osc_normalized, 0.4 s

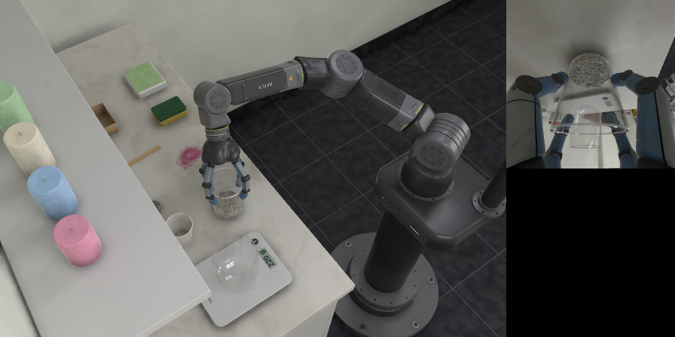R 569 -211 83, 20 49 -85, -43 82 37, 90, tips 0 -55 147, 51 0 147, 0 51 146, -53 -1 146. Camera 901 442 1193, -31 -49 -81, -83 56 -2

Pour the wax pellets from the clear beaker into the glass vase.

[0.003, 0.004, 0.156, 0.000, 0.000, 0.000, 0.00, 0.000, 0.000, 0.000, -0.004, -0.009, -0.006, 0.000, 0.000, 0.000, -0.004, 0.005, -0.006]
